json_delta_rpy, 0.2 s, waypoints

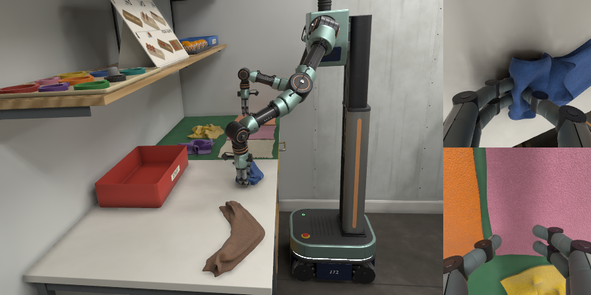R 483 -233 107, 0 0 -100, -1 100 0, 40, tips 0 -29 146, 12 28 147, -12 28 147. L 407 569 22, -7 -30 -95, -21 -93 31, 10, tips 0 15 146, 12 -12 147, -12 -12 147. Base. Camera 243 1911 630, 18 -93 -32, -98 -16 -7

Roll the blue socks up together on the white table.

{"right": {"position": {"x": -0.2, "y": -0.1, "z": 0.1}, "rotation": {"roll": 0.1, "pitch": 0.0, "yaw": 0.0}, "thumb": {"thumb_x": 0.0, "thumb_y": -0.1, "thumb_z": 0.0}, "index": {"index_x": 0.0, "index_y": -0.1, "index_z": -0.3}, "middle": {"middle_x": 0.0, "middle_y": -0.5, "middle_z": -0.3}}, "left": {"position": {"x": -0.3, "y": -2.4, "z": -1.0}, "rotation": {"roll": -2.5, "pitch": 0.8, "yaw": 0.0}, "grip": 0.00, "thumb": {"thumb_x": 0.0, "thumb_y": -5.4, "thumb_z": -0.5}, "index": {"index_x": 0.0, "index_y": 6.0, "index_z": -0.5}, "middle": {"middle_x": 0.0, "middle_y": 7.0, "middle_z": -0.5}}}
